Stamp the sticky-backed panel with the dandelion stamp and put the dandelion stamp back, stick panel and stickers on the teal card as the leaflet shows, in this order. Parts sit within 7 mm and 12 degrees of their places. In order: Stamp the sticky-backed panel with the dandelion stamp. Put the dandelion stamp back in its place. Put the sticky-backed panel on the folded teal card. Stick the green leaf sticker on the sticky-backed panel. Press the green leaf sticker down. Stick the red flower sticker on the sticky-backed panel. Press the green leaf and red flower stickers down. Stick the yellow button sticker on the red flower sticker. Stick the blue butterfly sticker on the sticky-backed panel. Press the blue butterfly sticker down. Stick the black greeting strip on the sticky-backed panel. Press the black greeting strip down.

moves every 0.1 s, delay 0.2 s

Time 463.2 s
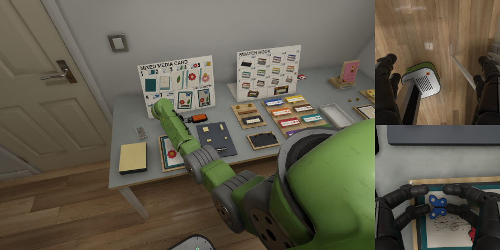C551 R495692380533594506519500402018t518481629i518515629m482520631r482480631e512624309 L348651246493600506492494599126t518574647i518426647m482426647r482574647e423613224 E473551

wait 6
R501501499501499500500t500499500i500501500m500496498r500503498
Rt500495501i500506501m500501499r500498499
R501500499500500500500t500492502i500512502m500507500r500493500
R501498499t500491502i500513502m500509500r500492500
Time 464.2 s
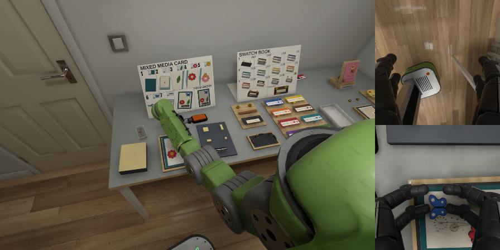C551 R495692380533594507520500402019t518480629i518515629m482520630r482480630e512625308 L348651246493600506492494599126t518574647i518426647m482426647r482574647e423613224 E473551

R501494500r500492500
R501492499r500496500
R503492492m500502500
R504494485t500500499
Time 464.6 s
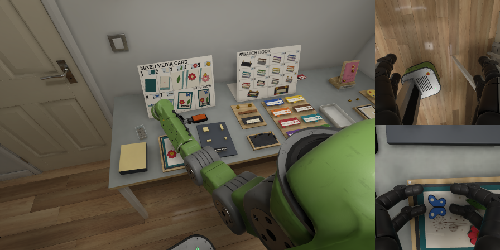C551 R495691379533594507520500402041t518471631i518528631m482528630r482472630e512624308 L348651246493600505492494599126t518574647i518426647m482426647r482574647e423613224 E473551

R504498484
R504502488
R502505493
R501507498
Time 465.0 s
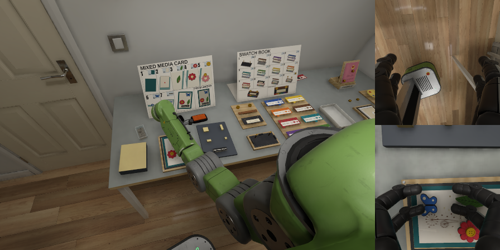C551 R496689374533594507520501402042t518471631i518529631m482529630r482471630e515628303 L348650246493600506492494599126t518574647i518426647m482426647r482574647e423613224 E473551

R501507500
R501505500
hold
Rr500498502
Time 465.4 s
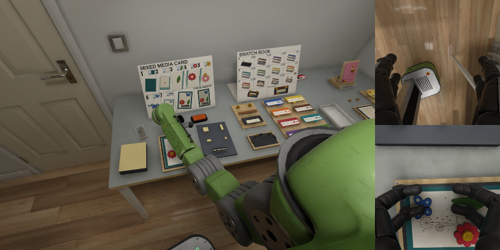C551 R496692374533594507520500402042t518471630i518529631m482529630r482472629e515628302 L348651246493600506492494599126t518574647i518426647m482426647r482574647e423613224 E473551

Rr500498503
Rr500498503
R501502498t500504500i500497500m500497500r500500503
R501497498t500506500i500495500m500495500r500503502
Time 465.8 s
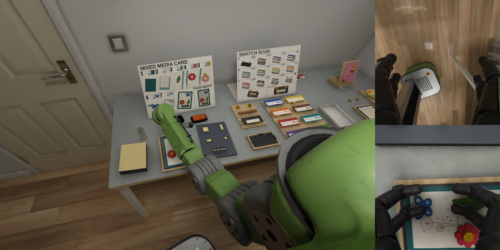C551 R496692374533594507520501402042t518471630i518529631m482529630r482472629e515628303 L348651246493600506492494599126t518574647i518426647m482426647r482574647e423613225 E473551

R504490498500500500500i500495500r500504501
R515479497i500495500m500495500r500505500
R529472494t500502500r500504500
R542479491499501500500
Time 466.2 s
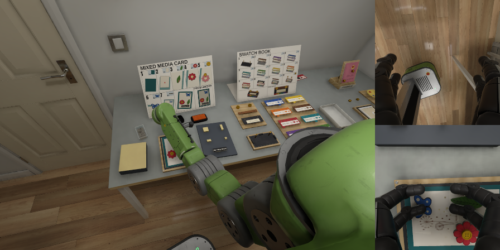C552 R499687373532594508520501402032t518476631i518524631m482524630r482476631e517628300 L348651246493600505492494599126t518574647i518426647m482426647r482574647e423613224 E473551

R550490490t500500499i500496498m500496499r500504498
R553497490499501500500t500499500i500499500m500499500r500501500
R553499490t500500499i500497499m500497499r500503499
R551501491499502500500t500501501i500501501m500501501r500499501
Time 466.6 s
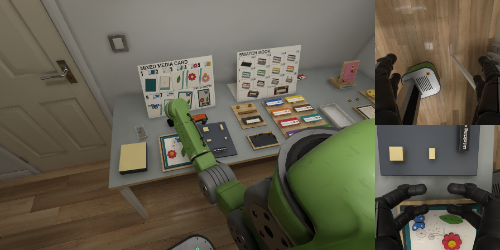C551 R515681370531595507519501402028t518477630i518521630m482521630r482479630e526630293 L348650246493600506492494599126t518574647i518426647m482426647r482574647e423613225 E473551

R547502491
R541504492
R534507493i500501500
R525510494500501500500
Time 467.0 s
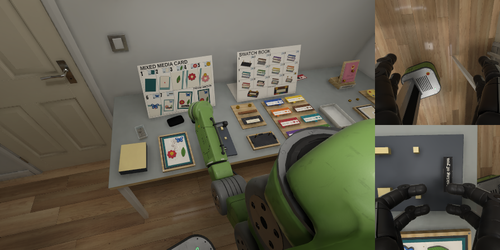C551 R538682365531595506517500402027t518478631i518521631m482521631r482479631e533633286 L348650246493600506492494599126t518574647i518426647m482426647r482574647e423613225 E473551

R518511496
R510508498
hold
hold
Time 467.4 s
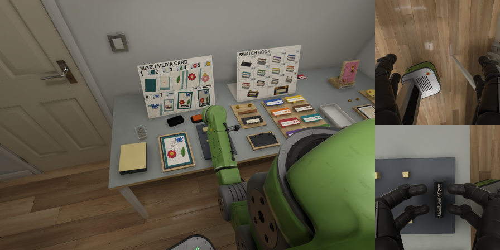C551 R546686363530595505516500401028t518478631i518522630m482521631r482479631e536635284 L348650246493600506492494599126t518574647i518426647m482426647r482574647e423613225 E473551

hold
hold
R501506499t500503500i500497500m500497500r500503500
R501512499t500506500i500492500m500495500r500505500
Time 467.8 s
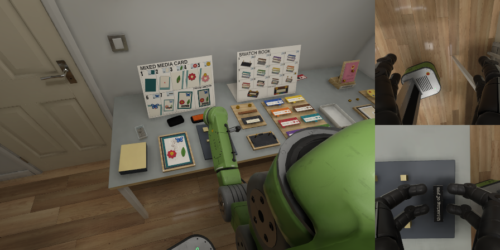C551 R546686364531595505517500401028t518478631i518522630m482521631r482479631e536635284 L348650246493600506492494599126t518574647i518426647m482426647r482574647e423613225 E473551

R501510499i500490500m500495500
R500504499i500495500m500495500r500505500
Rt500503500i500496500m500495500r500505500
Rm500495500r500505500
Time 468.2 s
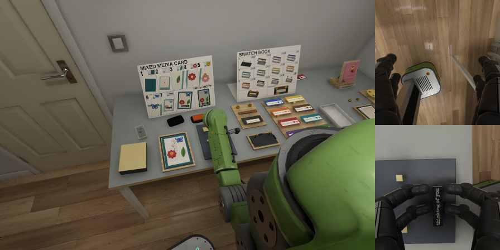C551 R546690363531595505516500401014t518484631i518514631m482517631r482483631e536636283 L348650246493600505492494599126t518574647i518426647m482426647r482574647e423613224 E473551

Rt500503500
Rt500499499m500499499r500501499
Rt500501498i500496498m500495497r500504497
Rr500505497
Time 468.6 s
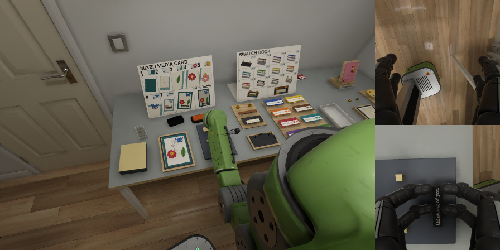C551 R546690363531595505517500401010t518486630i518512631m482514631r482486631e536636284 L348651246493600506492494599126t518574647i518426647m482426647r482574647e423613225 E473551

hold
R501496499
R498490499
R486481495
